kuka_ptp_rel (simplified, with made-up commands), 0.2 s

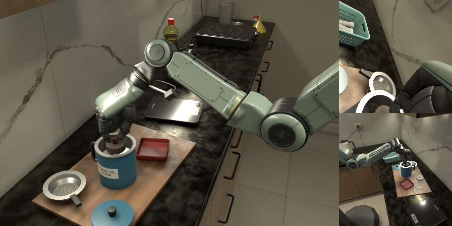R joints 32 28 86 27 -83 -54, 679 -252 163, 11 -13 -99, 92 40 5, 3, tips 20 40 148, 22 71 150, 8 53 78, -13 50 70. Torso joints 772. Camera 546 482 680, -2 -86 -52, -100 2 0

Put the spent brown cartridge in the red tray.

PTP_REL {A1 1.05, A2 1.76, A3 4.08, A4 -0.14, A5 -5.64, A6 2.21}
GRIP(0.4)
SET_middle({middle_x 0.0, middle_y 1.0, middle_z -0.6})
